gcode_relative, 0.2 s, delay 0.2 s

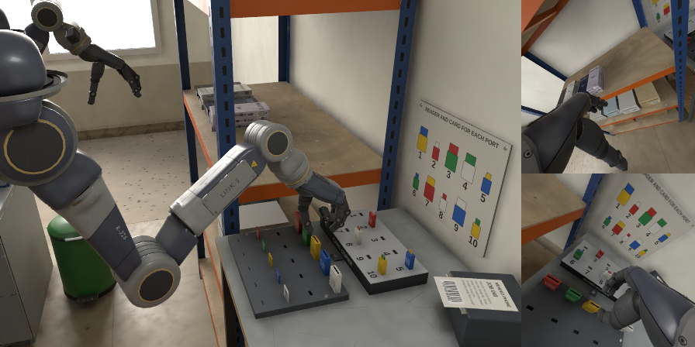R 567 -191 81, 0 0 -100, 96 -28 0, 31, tips 15 24 124, 24 69 125, 7 72 125, -10 40 66, -22 39 60. L 326 355 259, 0 0 -100, -100 0 0, 96, tips 15 12 123, 21 -106 124, 4 -106 125, -13 -107 122, -28 -104 102. Base. Camera 66 -790 583, 46 77 -44, 85 -52 -2

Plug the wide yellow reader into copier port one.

T1 G91 G1 X-0.9 Y1.0 Z-12.6 A0.0 B0.0 C0.0 S21.7
T1 M100 (thumb) 1.0 4.0 -1.0
T1 M100 (index) -1.0 -0.3 -0.9
T1 M100 (middle) 0.0 -2.0 -1.0
